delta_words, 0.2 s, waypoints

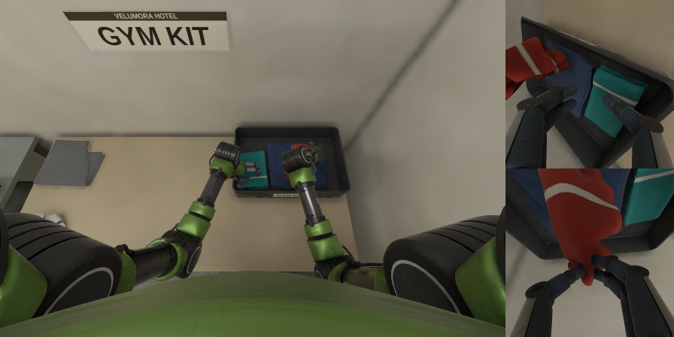R 207 766 452, 0 79 61, -100 0 0, 5, tips 0 -13 143, 12 10 144, -12 8 146. L -5 864 391, 60 79 16, -76 62 -20, 36, tips 0 27 146, 12 -26 146, -12 -26 147. Base. Head 0 64. Camera 1028, 0 90 44, 100 0 0

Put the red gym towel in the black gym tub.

R right 0 close 5t500525485i500482491m500476487 L right 0 close 1t500500500i500500500m500500500
